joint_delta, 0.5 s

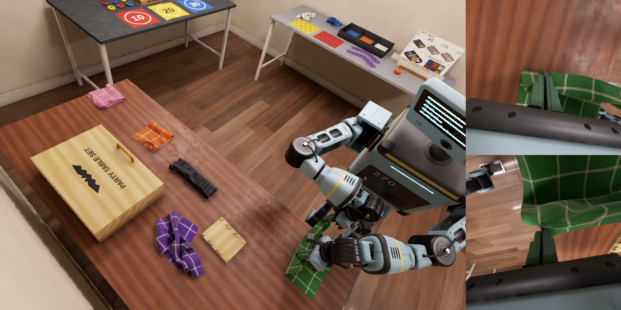R joints 112 28 -91 120 85 -109 3, 388 -139 124, -1 -33 -95, 100 -1 0, 2. L joints 107 -14 -74 39 82 -79 -40, 594 -145 123, 0 -33 -94, -100 0 0, 2. Torso joints 403. Base. Camera 1092 -286 1005, -58 -29 -76, -63 75 19

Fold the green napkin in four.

R500502500500500500499499 L501497500496500500499502 B500500500
